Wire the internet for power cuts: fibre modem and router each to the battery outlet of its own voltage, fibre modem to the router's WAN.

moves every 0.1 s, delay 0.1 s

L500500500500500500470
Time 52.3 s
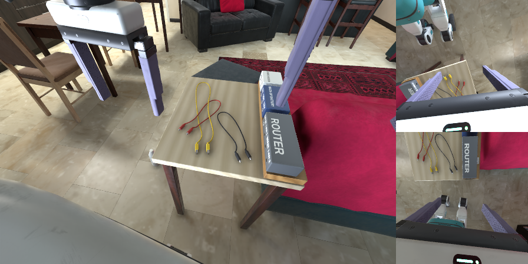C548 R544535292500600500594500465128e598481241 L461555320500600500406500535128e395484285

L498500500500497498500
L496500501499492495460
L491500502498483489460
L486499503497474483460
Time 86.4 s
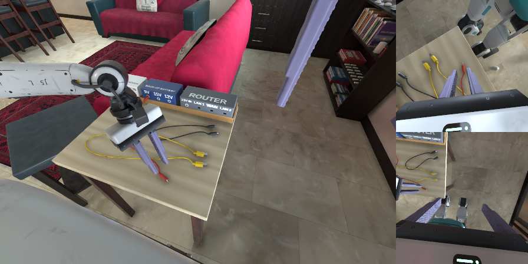C548 R544535292500600500594500465128e598481241 L471607310524595480435500424030e384532300

hold
hold
hold
hold
L502501499
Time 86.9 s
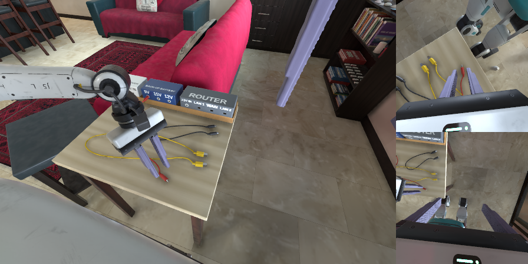C548 R544535292500600500594500465128e598481241 L471607309523595480435500424030e384532300

L503504497500500500494
L506507494500499500500
L509510492500499500489
L510515490500499500500
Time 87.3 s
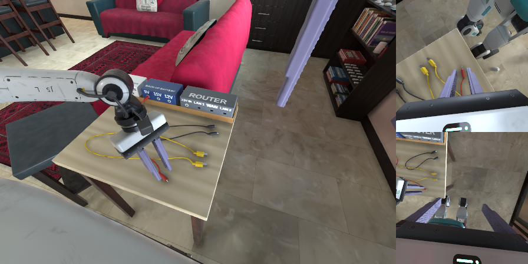C548 R544535292500600500594500465128e598481241 L473610307523595480435500424030e386533302

L510518491500498500500e507502507
L504517496e505502505
L497513503
L492507506
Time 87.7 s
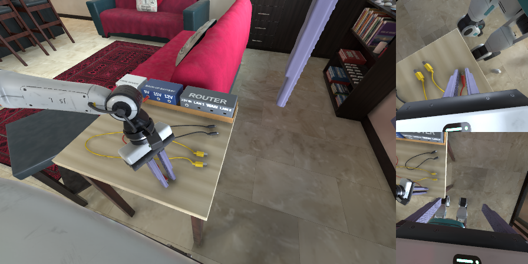C548 R544535292500600500594500465128e598481241 L475618305524595481437500423019e388534304

L490502508
L491500508
L493500506
L495500504
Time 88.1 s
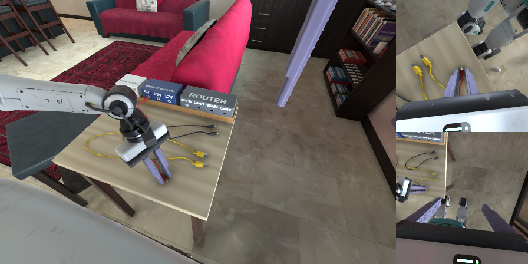C548 R544535292500600500594500465128e598481241 L471618308524595481437500423019e385534301

L497500503
hold
hold
L500500500500500500481
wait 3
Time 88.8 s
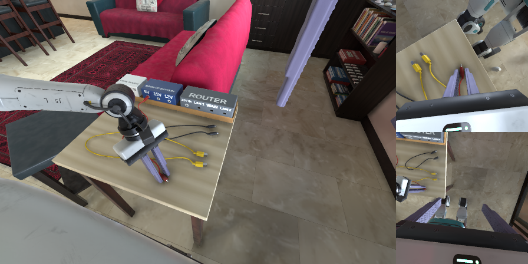C548 R544535292500600500594500465128e598481241 L471618309524595481437500423019e385534301

hold
hold
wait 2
L499497501
L498492503
